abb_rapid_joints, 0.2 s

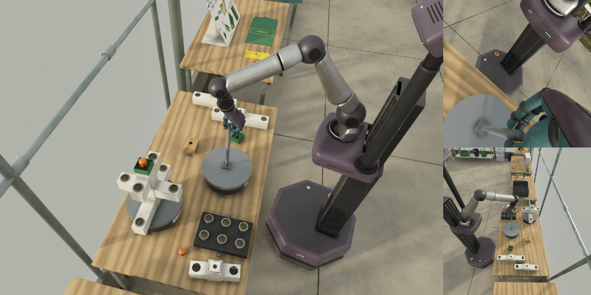R joints -14 40 21 74 -8 88 -164, 503 211 369, 27 8 -96, -92 -28 -28, 14, tips 15 27 124, 24 55 126, 6 55 126, -10 40 67, -21 39 60. Torso joints 707. Base. Camera 183 1060 1359, 24 -58 -78, -91 -41 2
MoveAbsJ [-13.6,40.2,20.6,74.0,-8.0,88.2,-163.5], vmax, fine, tool0;
g_MoveTo 13.7;
Set_thumb [15.2,26.5,124.3];
Set_index [24.0,55.5,125.5];
Set_middle [6.3,55.0,125.6];
Set_ring [-9.9,40.3,66.6];
Set_little [-21.1,39.3,59.9];
Set_torso [707.2];
Set_base [0.0,0.0,0.0];

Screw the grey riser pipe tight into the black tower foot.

g_MoveTo 0.0;
Set_thumb [15.2,30.9,123.9];
Set_index [23.9,52.0,125.5];
Set_middle [6.2,51.4,125.5];
Set_little [-20.9,39.3,60.1];
Set_base [-0.2,-0.1,0.0];
